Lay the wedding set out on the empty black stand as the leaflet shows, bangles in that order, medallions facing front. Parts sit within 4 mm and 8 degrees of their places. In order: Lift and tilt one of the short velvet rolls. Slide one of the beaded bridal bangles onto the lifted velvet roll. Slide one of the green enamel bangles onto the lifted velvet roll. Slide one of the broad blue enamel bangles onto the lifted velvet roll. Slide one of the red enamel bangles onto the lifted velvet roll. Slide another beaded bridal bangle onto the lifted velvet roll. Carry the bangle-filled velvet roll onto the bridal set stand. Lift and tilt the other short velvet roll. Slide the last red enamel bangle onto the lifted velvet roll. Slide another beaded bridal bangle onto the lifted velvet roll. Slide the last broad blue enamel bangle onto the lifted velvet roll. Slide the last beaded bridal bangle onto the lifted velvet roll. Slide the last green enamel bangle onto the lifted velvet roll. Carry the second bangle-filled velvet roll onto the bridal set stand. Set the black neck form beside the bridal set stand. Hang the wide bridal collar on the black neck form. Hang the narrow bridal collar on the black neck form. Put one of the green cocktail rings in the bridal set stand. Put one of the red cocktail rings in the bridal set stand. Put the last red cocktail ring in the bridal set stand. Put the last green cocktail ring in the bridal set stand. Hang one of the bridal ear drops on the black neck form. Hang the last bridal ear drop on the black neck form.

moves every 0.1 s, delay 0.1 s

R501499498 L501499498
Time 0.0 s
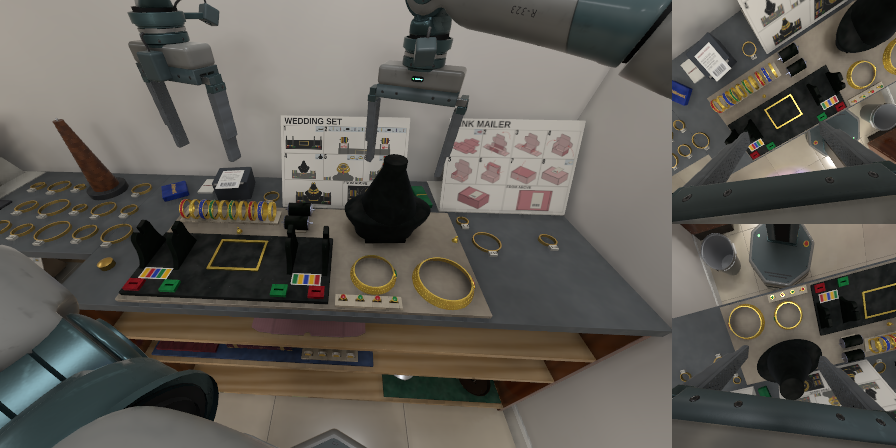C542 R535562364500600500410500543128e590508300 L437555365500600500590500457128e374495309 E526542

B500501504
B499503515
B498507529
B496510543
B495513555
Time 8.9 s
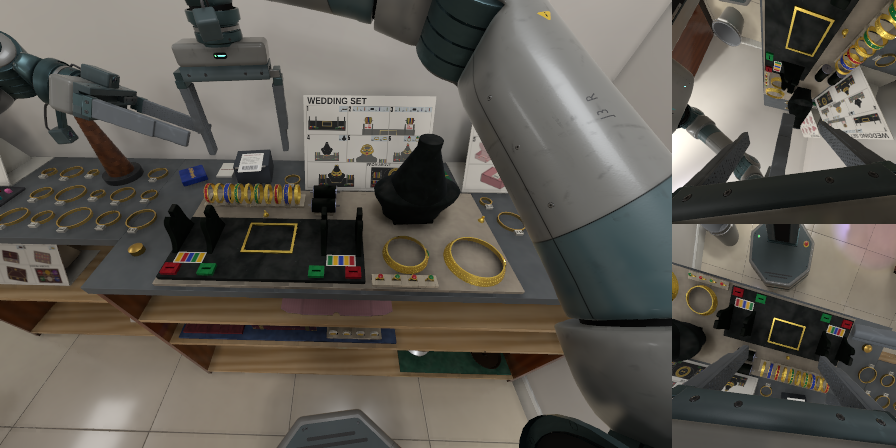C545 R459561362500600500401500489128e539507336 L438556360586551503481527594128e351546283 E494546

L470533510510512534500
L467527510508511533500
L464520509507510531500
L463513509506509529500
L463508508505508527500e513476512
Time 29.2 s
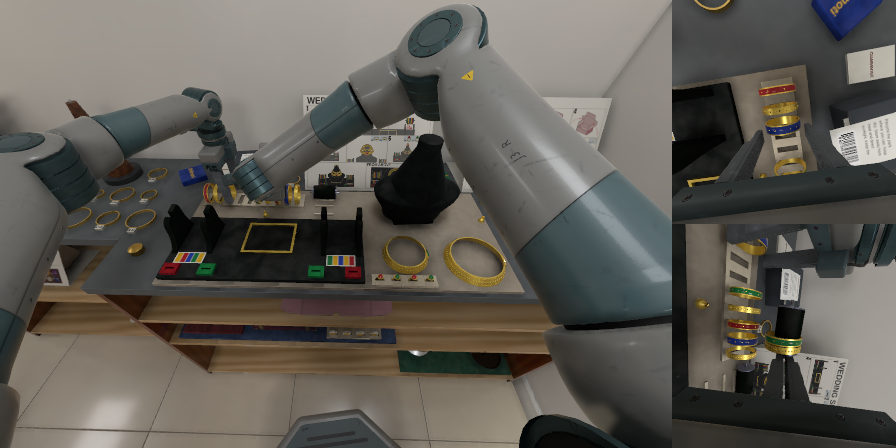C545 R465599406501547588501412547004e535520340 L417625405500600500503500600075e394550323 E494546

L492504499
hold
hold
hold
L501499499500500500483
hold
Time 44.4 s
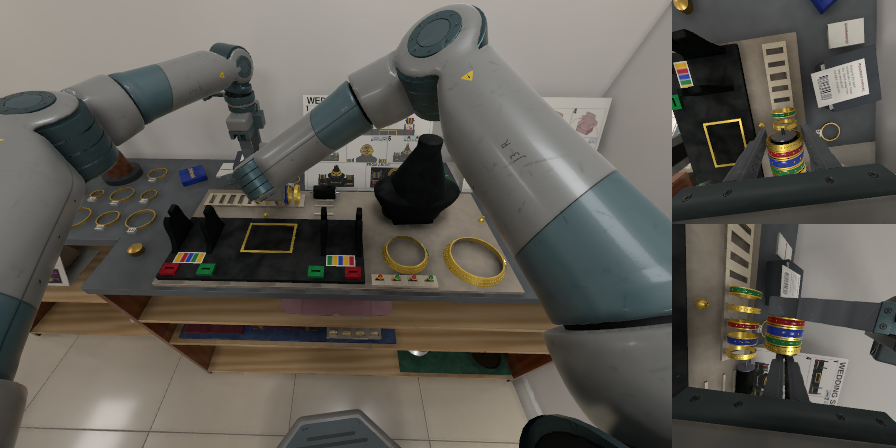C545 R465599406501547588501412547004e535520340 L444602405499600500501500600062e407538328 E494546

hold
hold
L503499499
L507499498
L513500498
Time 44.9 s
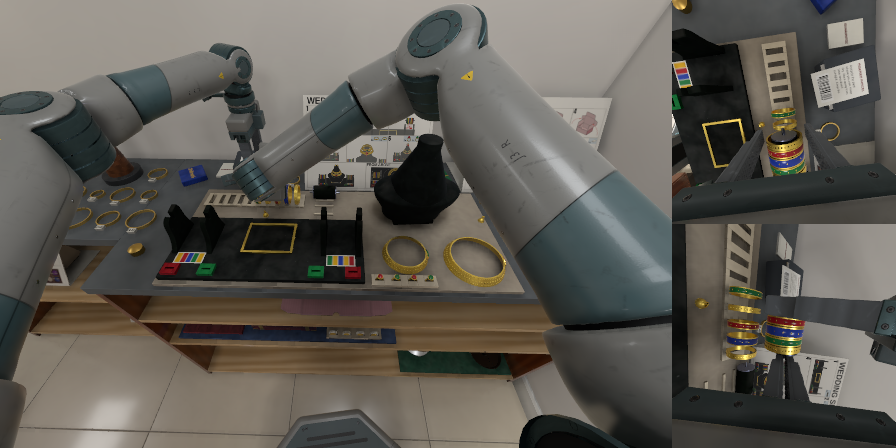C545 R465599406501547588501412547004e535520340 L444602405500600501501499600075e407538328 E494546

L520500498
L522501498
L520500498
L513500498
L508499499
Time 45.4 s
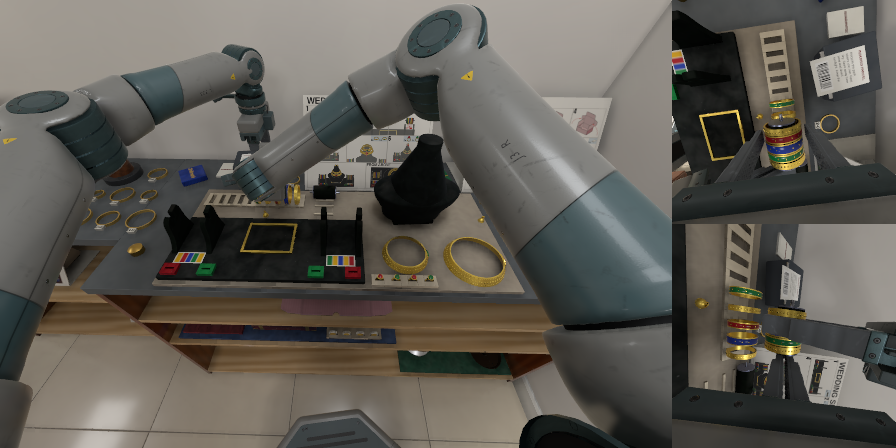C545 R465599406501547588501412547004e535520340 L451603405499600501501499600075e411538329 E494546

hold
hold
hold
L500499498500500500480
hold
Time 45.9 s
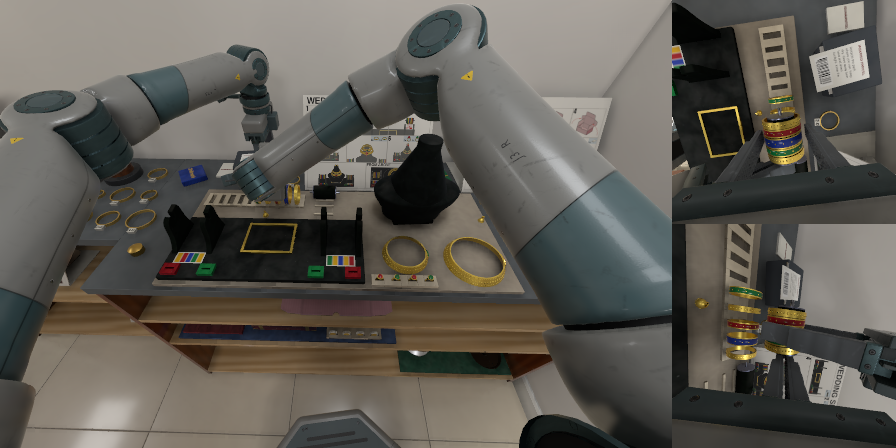C545 R465599406501547588501412547004e535520340 L453603405500600501501499600072e412538329 E494546

hold
hold
L501498499500500500492
L501495499
L501492499
L501490498
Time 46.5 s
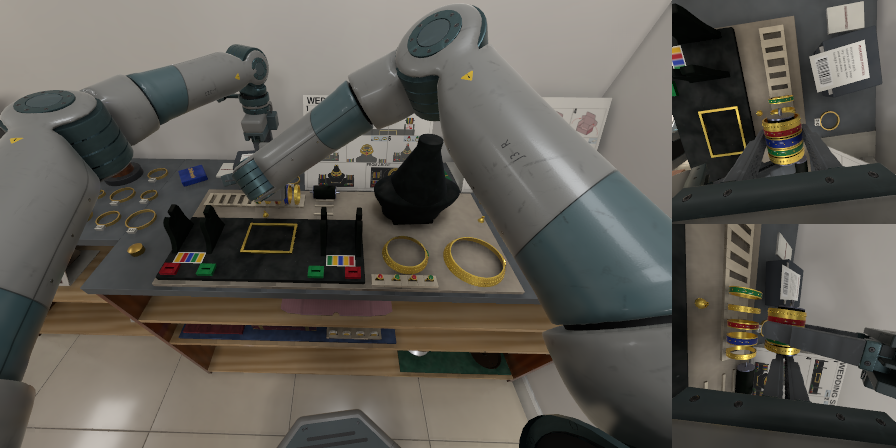C545 R465599406501547588501412547004e535520340 L453602405500600500501500600062e412538329 E494546

L501490498
L501492498
hold
hold
hold
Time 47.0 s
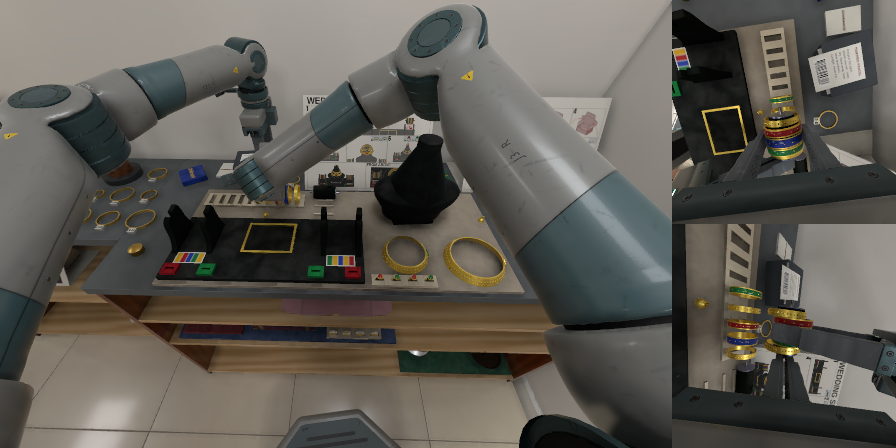C545 R465599406501547588501412547004e535520340 L453600405500600500501500600062e412536329 E494546

R501499499500500500520
hold
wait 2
R502499499 L500499499
R507499499 L497499499
R515499499 L491498499
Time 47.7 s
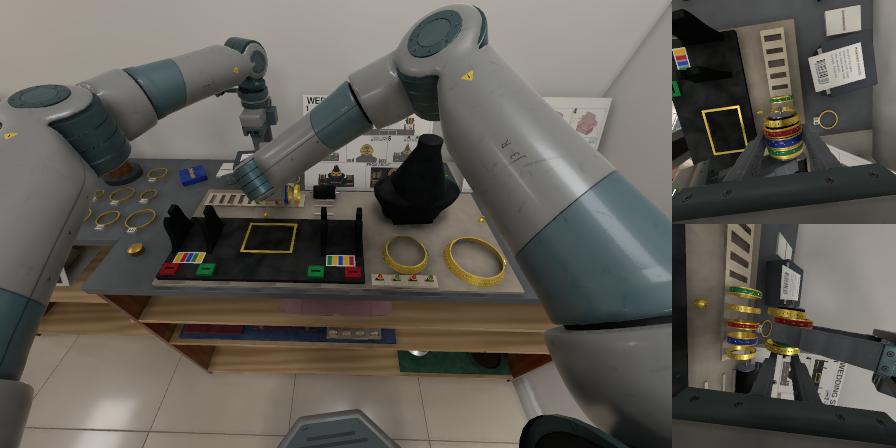C545 R465599406501547588501412547024e536520340 L453600405500600500501500600062e412536329 E494546

R525498498 L482498499
R532499498 L472498498e488497497
R536499498499500500500 L462496495e479496493
R535500499497500500500 L454493491e470497489
R531502499490500500500 L450487480
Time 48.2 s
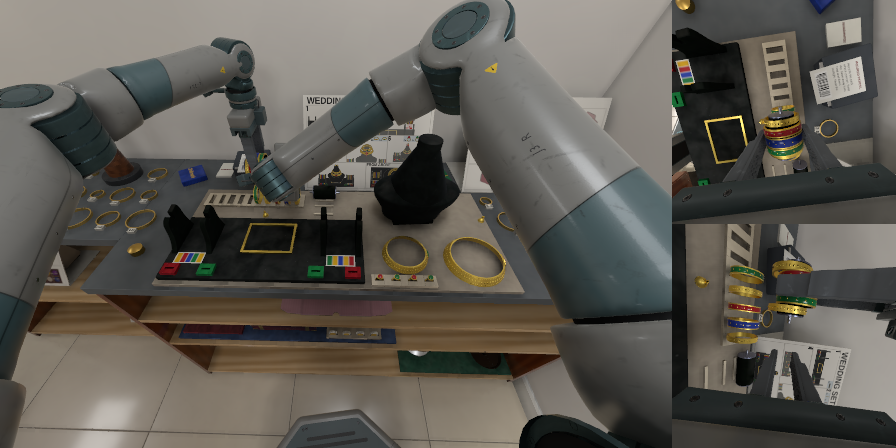C545 R476599406501548588501412548024e547517341 L442599404500600500501500600062e403535326 E494546

R527504500484500500500 L449483468
R524506501479501500500 L452479457
R522507502478500500494 L457478450
R521509502477500501500 L462478446
R521509503477500501500 L466480443
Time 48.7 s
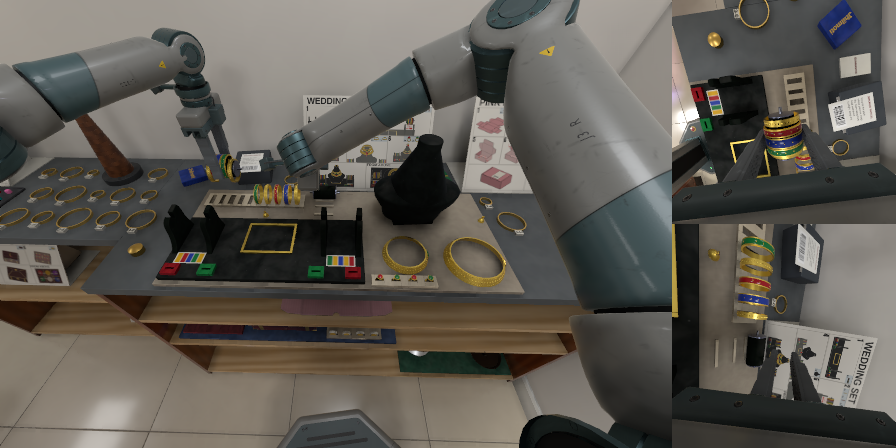C545 R488602407502568573501427568018e561514342 L421593389500600502501498600062e379532312 E494546

R520510503477500501500 L470486443
R520511503477500501500e514510503 L473492445
R520511503477500501500 L479504453
R519512503477500501500 L485513463
R519513503477500501500 L492522476e485510485
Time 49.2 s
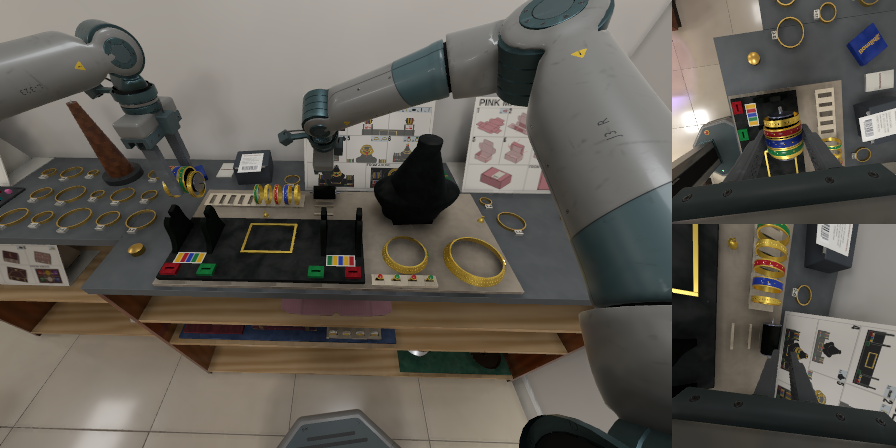C545 R496607409501589546502454589018e568518343 L409590367500600501501499600062e361532295 E494546

R519514503477500501500 L497526487
R519515502477500501500 L500523494
R517515501477499501500 L501516497500501500500
R513516500479499501500 L501508498
R510517500483500501500
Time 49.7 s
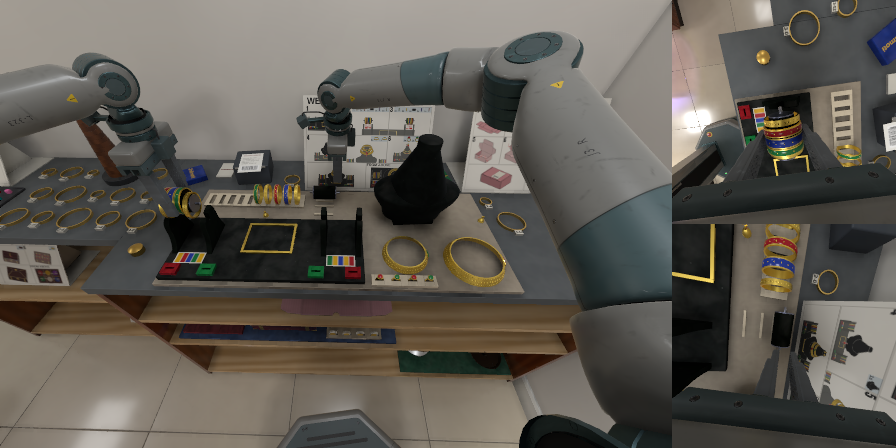C545 R503613410500599513502487599018e565530346 L407599363500600500502500600062e358536292 E494546

R505517499489500500500
R503516499 L501498499
R502511498
hold
hold
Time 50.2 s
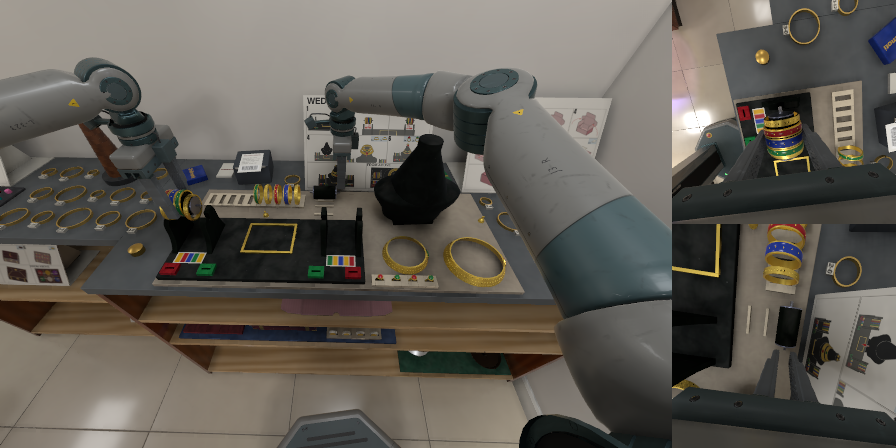C545 R505620410500600500502500600018e561537347 L407600363500600501502499600062e358536292 E494546

R501499499
hold
hold
R501504499 L501504499
R500509499 L501511499
R500515499 L501518499
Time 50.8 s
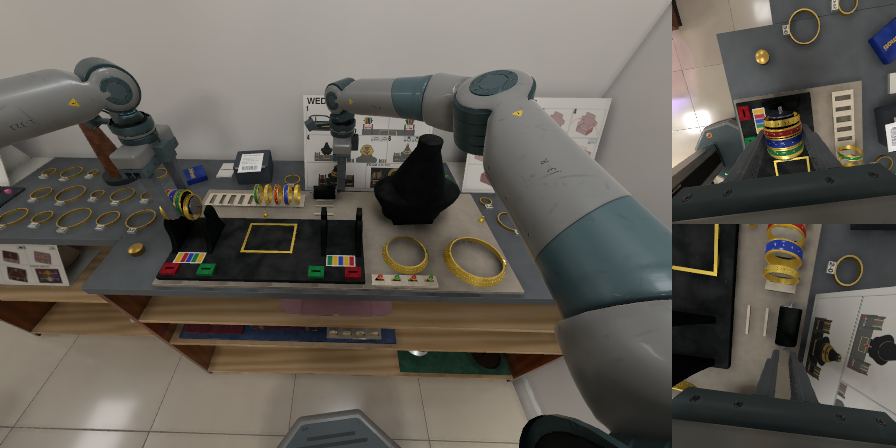C545 R505621410500600500502500600018e561538347 L407600363500600501502499600062e358537293 E494546

R499517500 L501521500
R500517500500501501500 L501521500
R500514499 L501520500
R501509499 L501517500
R501503499500500500482 L501514500
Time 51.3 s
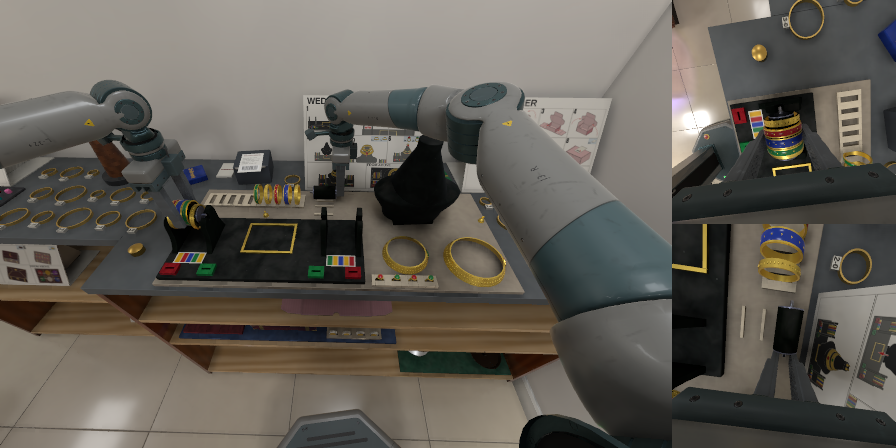C545 R504628410499600500503500600018e560542348 L407610363500600500502500600062e358541293 E494546

L501512500
L501511500
hold
L502503499500499500512
L502500499
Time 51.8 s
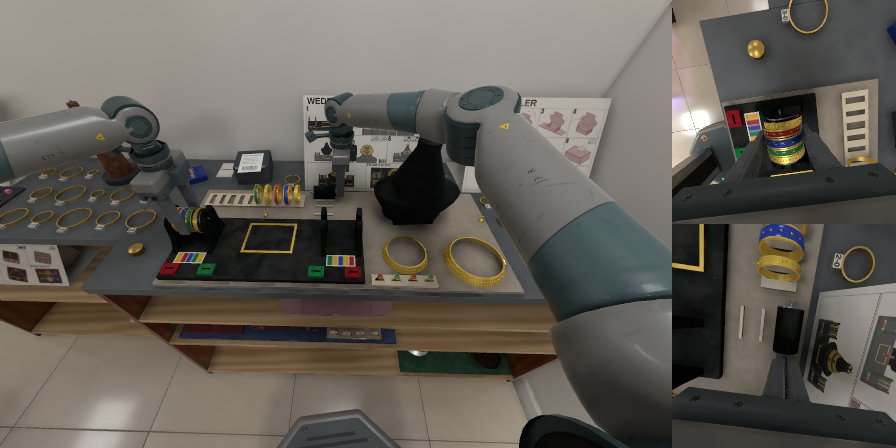C545 R504629411500600499502501600004e560542348 L407615363500600500502500600062e358543293 E494546

hold
hold
hold
hold
R501498499
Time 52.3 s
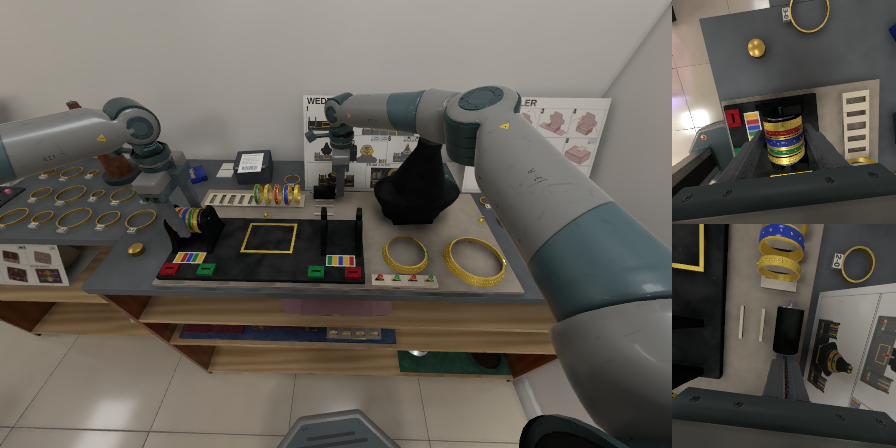C545 R504629411500600499502501600004e559542348 L407615363500600500501500600074e358544294 E494546

R501493499
R501487499501500500500
R501481498504500500500
R501479498509500500500
R502479497514500500500
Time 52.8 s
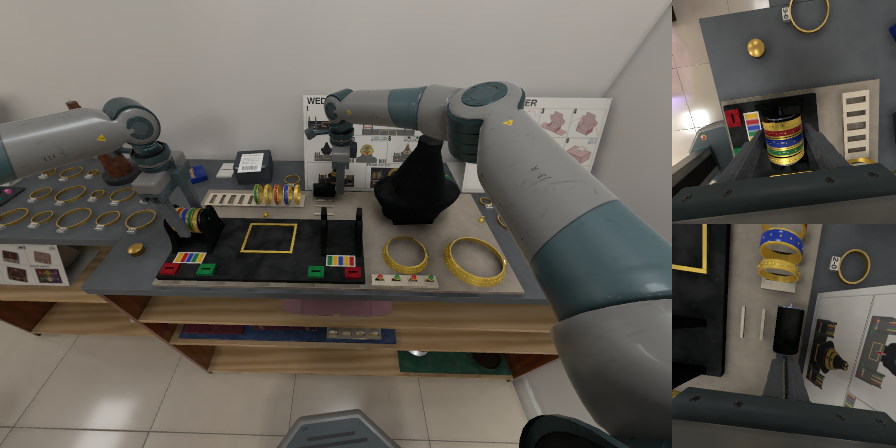C545 R504625411500600502502498600004e562538347 L407615363500600500501500600074e358543293 E494546

R502480497518500500500e523468494
R502481496521500500500
R501481495522500500500
R500481494522500500500
R501481494522500500500
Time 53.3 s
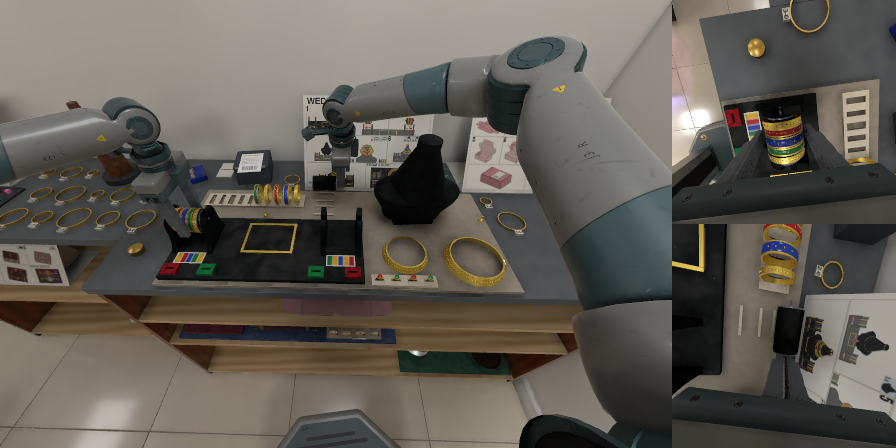C545 R504617410501595531503469595004e572523344 L407615363500600500501500600074e358544293 E494546

R501482494521499499500
R501482494522499499500
R501482495522500499500e503490496
R500481495522500500500e506500499
R500481495522500500500e504505501
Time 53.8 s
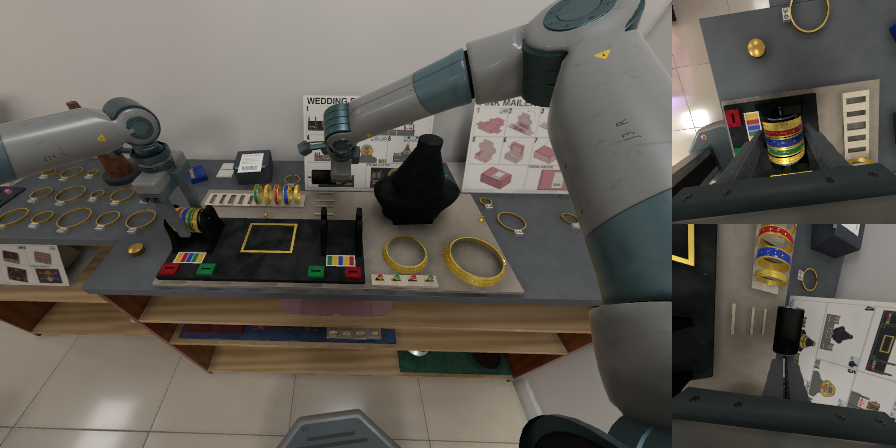C545 R504609408501580560501440580004e575515341 L407615363500600500501500600074e358544294 E494546

R501481495523500500500
R501481495523500499500
R500482494522500499500
R499484495519500500500
R500487496516500500500
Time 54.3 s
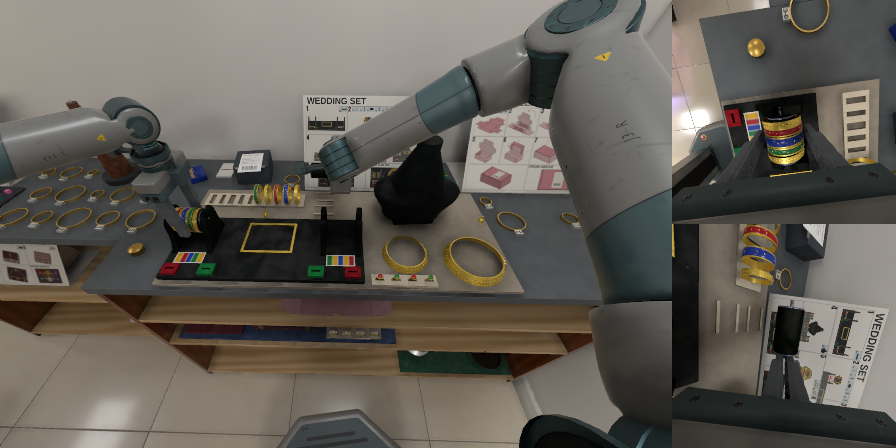C545 R504601406502557582501418557004e574517342 L407615363500600500501500600074e358543294 E494546

hold
R501495498505500500500
hold
hold
hold
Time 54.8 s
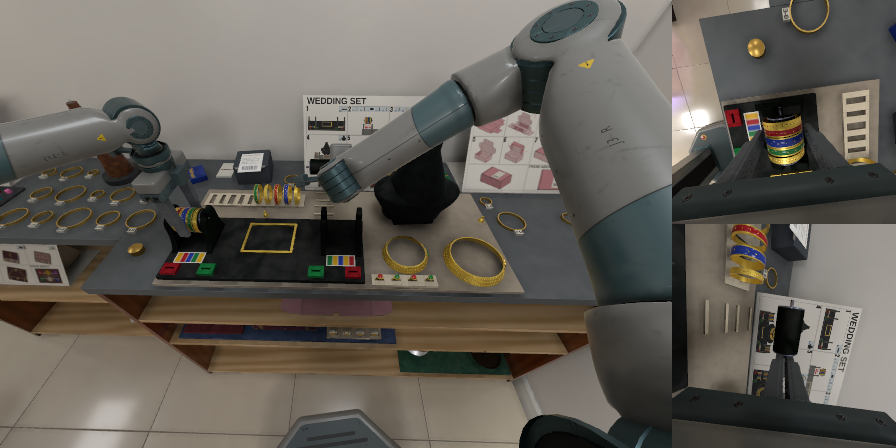C545 R504599405501547588501412547004e573518342 L407615363500600500501500600074e358543294 E494546

hold
hold
R502499499
hold
R502500500
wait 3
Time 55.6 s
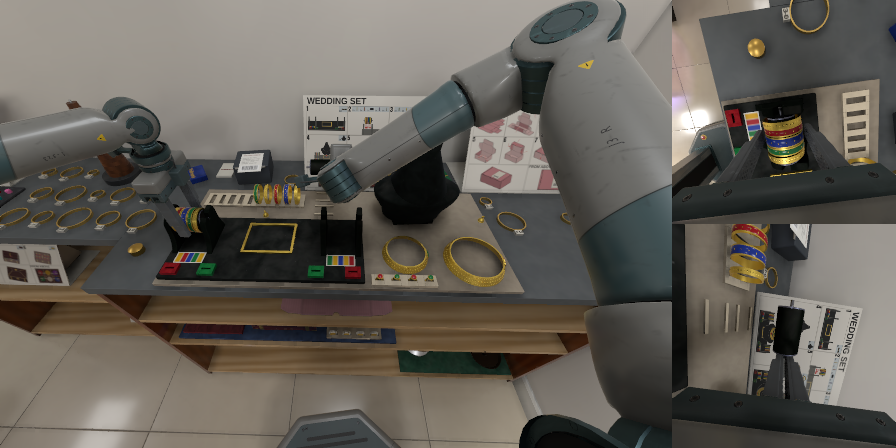C545 R504599406502547588501412547004e573518342 L407615363500600500501500600074e358543294 E494546

hold
L501491499
L501483499e502489501
L501472499e503486502
L502465499e503483501
L505460502
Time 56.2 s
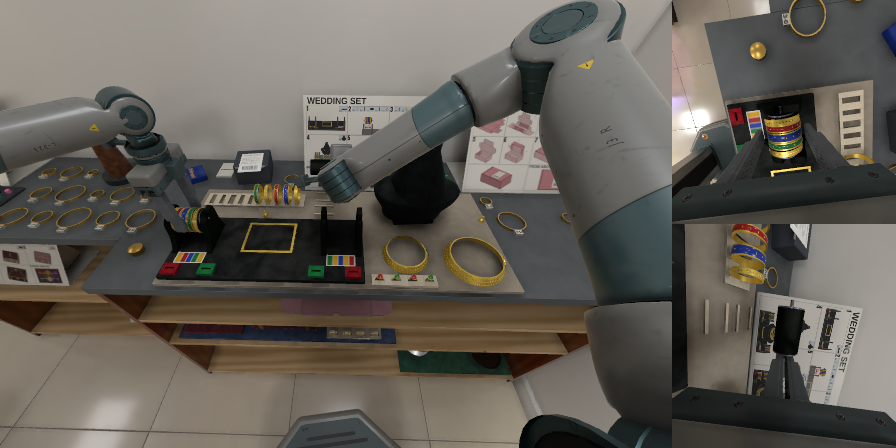C545 R504599406502547588501412547004e573518343 L407608363500600500501500600074e358539293 E494546

L511457508
L524462520500501501500
L537470531
R502499499 L547483540
L552493544
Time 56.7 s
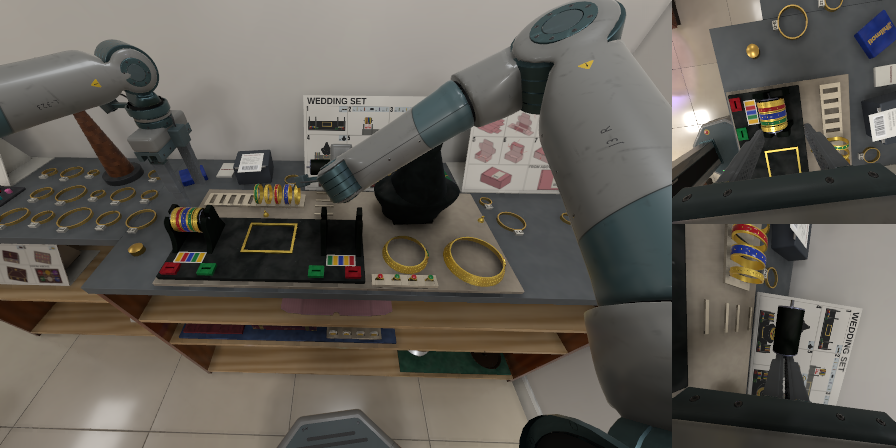C545 R504599406502547588501412547004e573518343 L417593373499600500502500600074e369532304 E494546

L553503545
L552509545
L551516544501501499500
L550522543
L547530540
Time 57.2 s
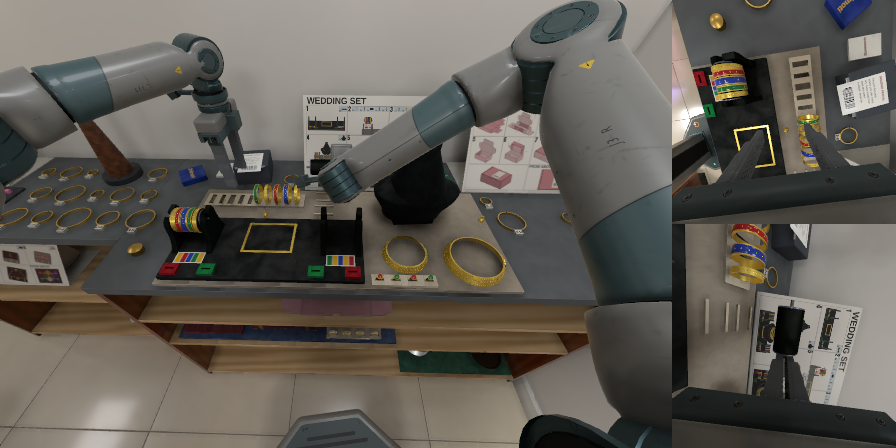C545 R504599405502547588501412547004e573518342 L439598392500600499503501600074e393535321 E494546

L543537537
L534543529
L523547520
L512546511
L504543504
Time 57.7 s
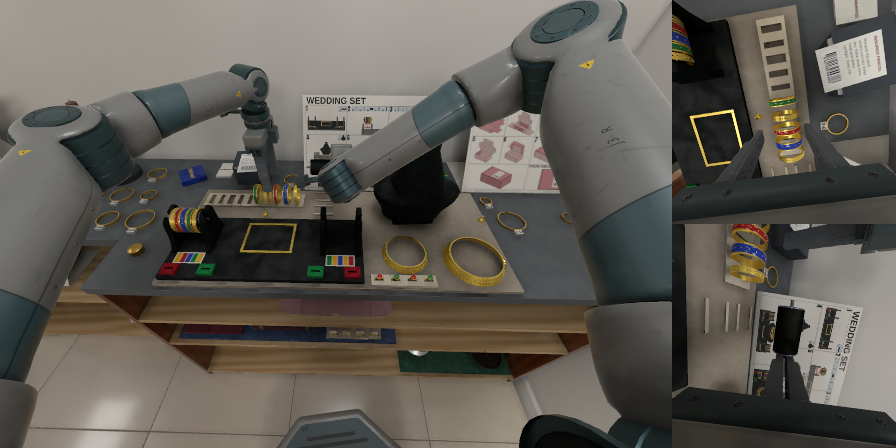C545 R504599405501547588501412547004e572518342 L452616404500600500503500600074e411545330 E494546

L500535500
Re499503501 L499526499e506514502
L500515498500500500500
hold
hold
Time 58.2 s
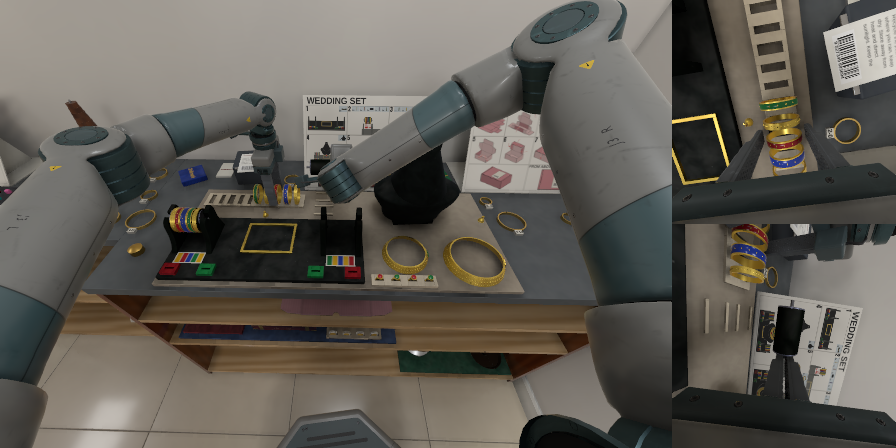C545 R504599405501547588501412547004e573518342 L453626405500600500503500600074e412550330 E494546

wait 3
L499499499
hold
L499499499
hold
hold
L500499499500500500484
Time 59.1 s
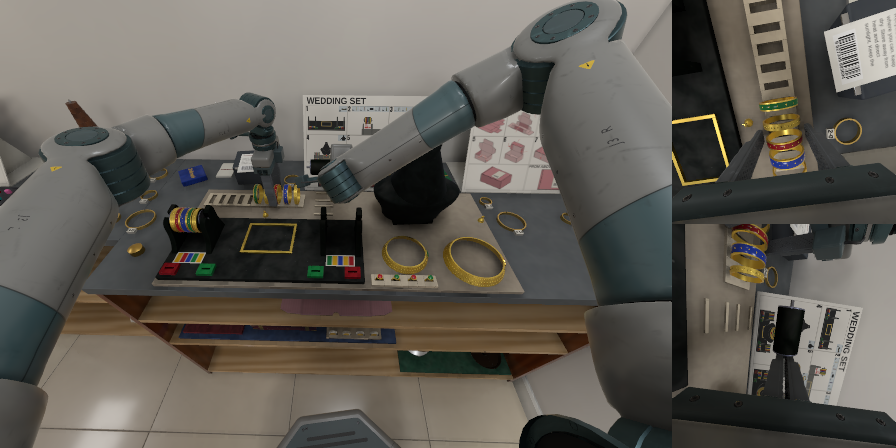C545 R504599405501547588501412547004e573518342 L453627405500600500503500600074e412550330 E494546

hold
L500499498
hold
L500496498500500500495
L500491499
L500481499
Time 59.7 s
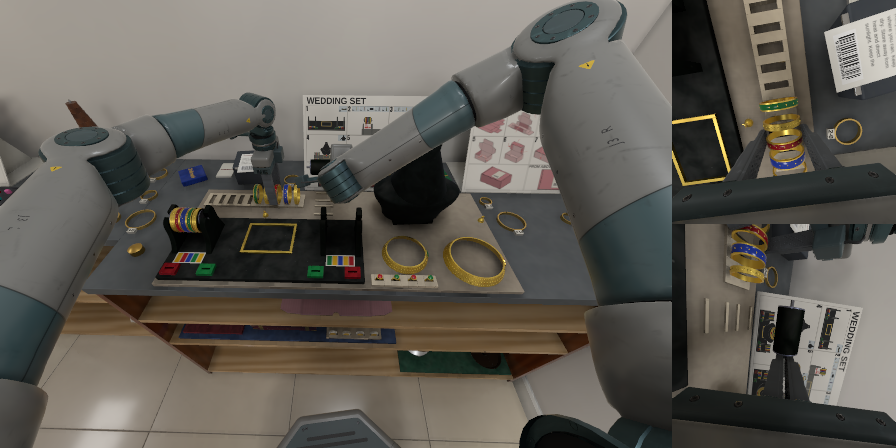C545 R504599405501547588501412547004e573518342 L452626405500600500503500600062e412550330 E494546

L500468499
L501456498
L502447498
L508449498
L518457498
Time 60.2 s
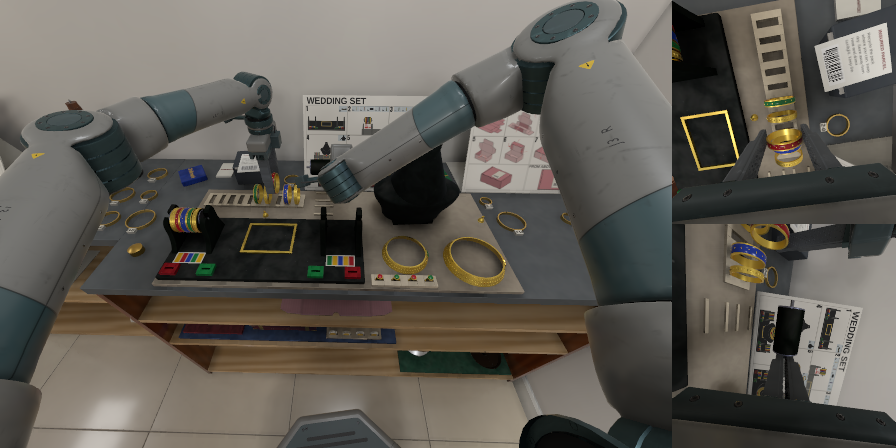C545 R504599405501547588501412547004e573518342 L453611405500600500503500600062e412541330 E494546

L531470497
L545483497500499501500
L554492497
L559498497
L558499497
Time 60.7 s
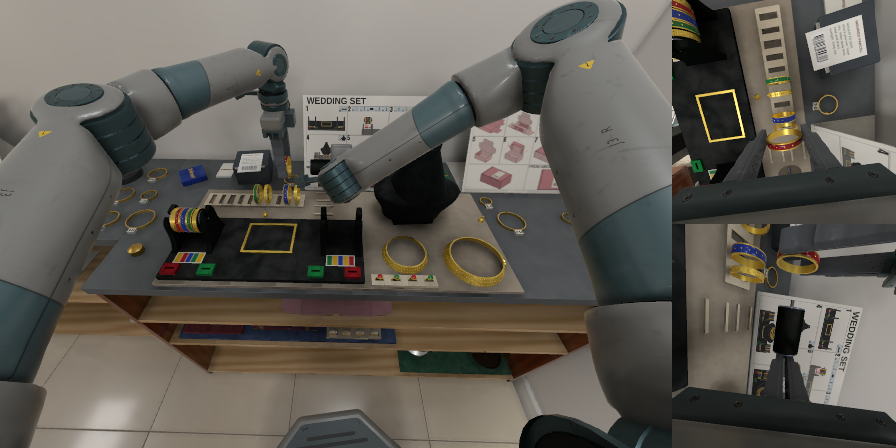C545 R504599405502547588501412547004e573518342 L469601405499600499502501600062e426537332 E494546

L555500496
L549499497
L543499497
L535499498
L526499498
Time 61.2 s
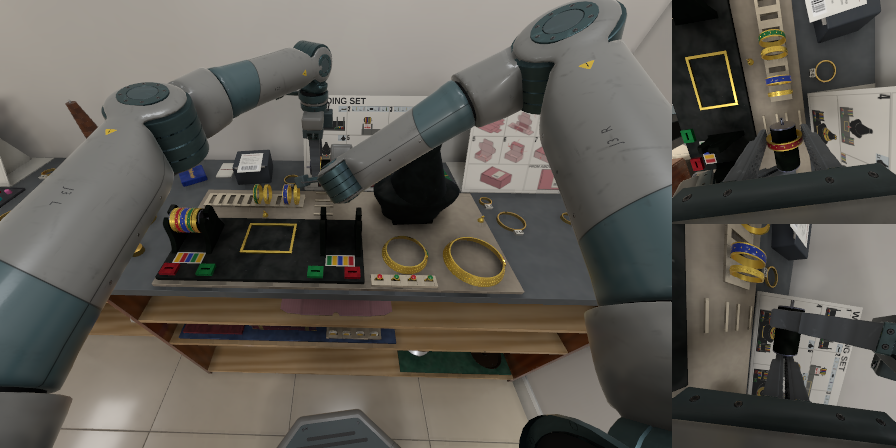C545 R504599405501547588501412547004e573518342 L490601404499600499502501600062e444537333 E494546

L516499498
L508499498
L502500498
L499503498
hold
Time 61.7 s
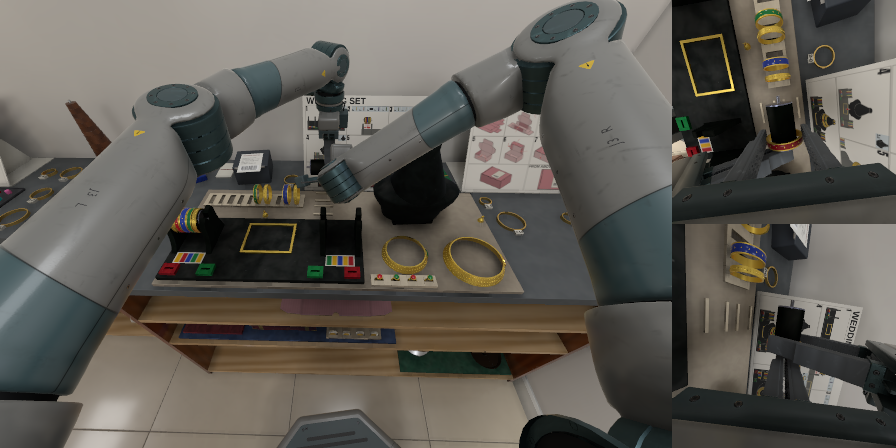C545 R504599405501547588501412547004e573518342 L496601404499600500502500600062e449538333 E494546

L499502498
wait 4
L499499498
hold
hold
L498499497500499500513
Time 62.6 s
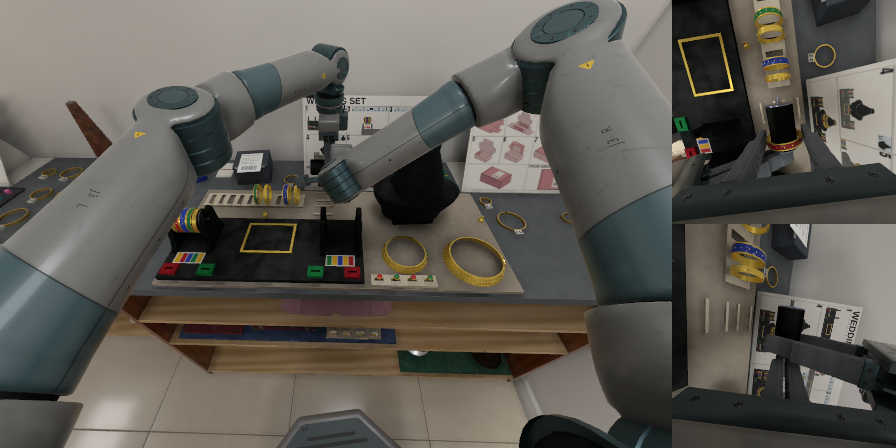C545 R504599405501547588501412547004e573518342 L496602404499600500502500600062e448538333 E494546

hold
hold
hold
L497501498
L492505499
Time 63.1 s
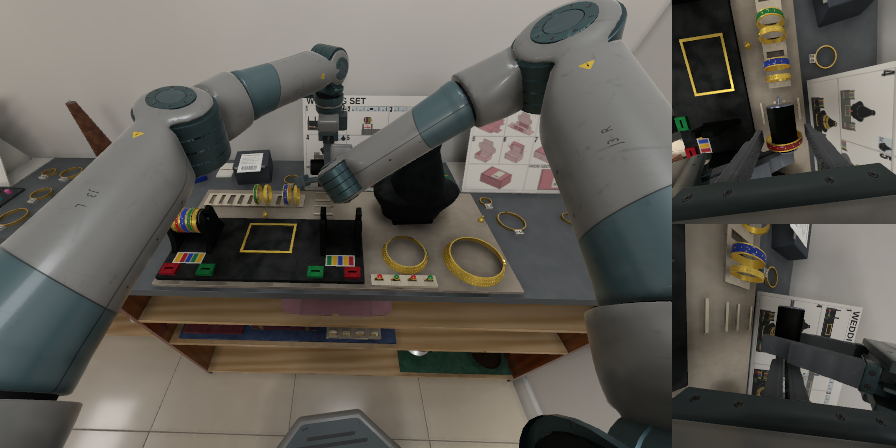C545 R504599405501547588501412547004e573518342 L496602404499600500501500600075e448538333 E494546

L482514499501501500500
L471524499
L460532499
L453538499500500499500
L451539499
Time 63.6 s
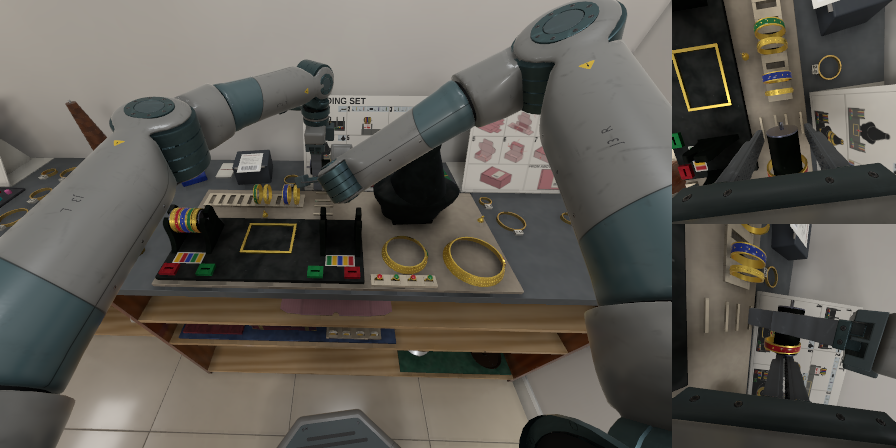C545 R504599405501547588501412547004e573518342 L484613404499600500502500600075e435543334 E494546

L453538499
L460532499
L470524499
L482514499
L492506498
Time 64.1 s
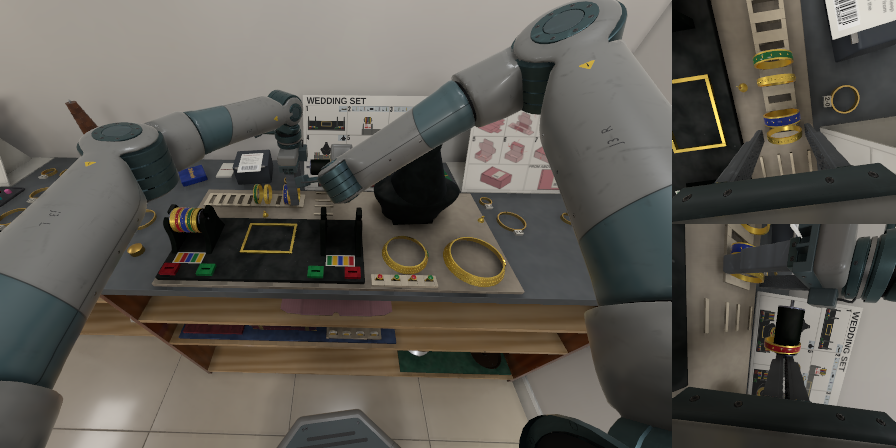C545 R504599405501547588501412547004e573518342 L468626404500600500502500600075e422550332 E494546

hold
L499499498
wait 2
L500499499
L500499499500501500495
L501499499
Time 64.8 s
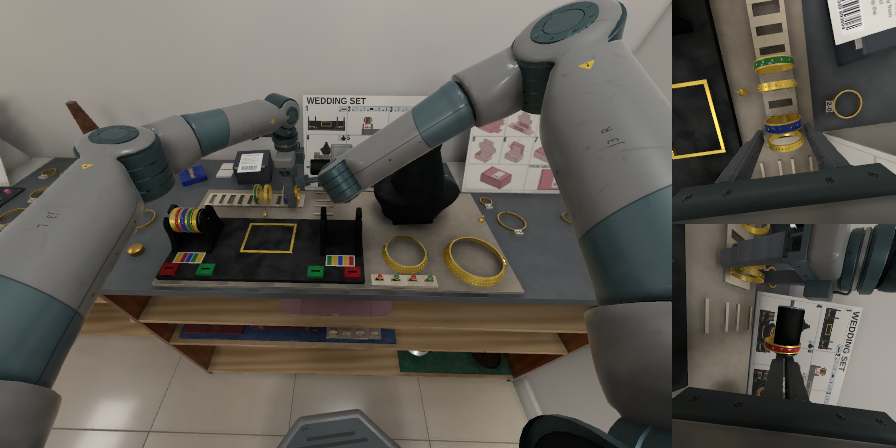C545 R504599405501547588501412547004e573518342 L467627404500600500502500600070e421551332 E494546

L501499500
hold
hold
hold
L500499499500500500488
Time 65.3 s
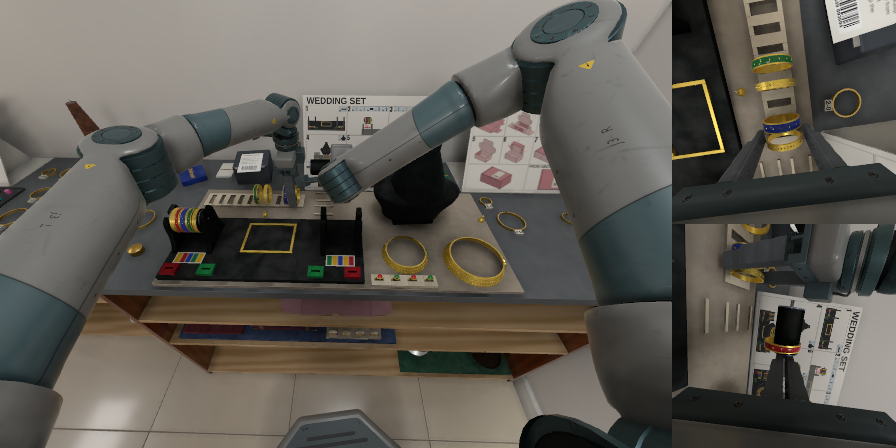C545 R504599405501547588501412547004e573518342 L468627405500600500503500600070e422551332 E494546

hold
hold
hold
L500497498500500500495
L500493498
L500485498
